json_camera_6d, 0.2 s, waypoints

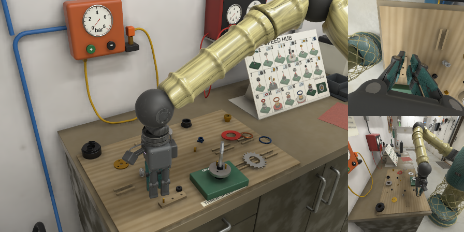R -42 182 836, 0 86 51, -30 -48 82, 17. Camera 654, 1 -86 -51
{"arm": {"position": [-0.042, 0.182, 0.836], "rotation": [-0.953, 0.156, -0.259, -0.303, -0.481, 0.823], "gripper": 0.017}}

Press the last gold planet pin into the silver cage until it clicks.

{"arm": {"position": [-0.047, 0.196, 0.838], "rotation": [-0.939, 0.177, -0.295, -0.344, -0.473, 0.811], "gripper": 0.017}}
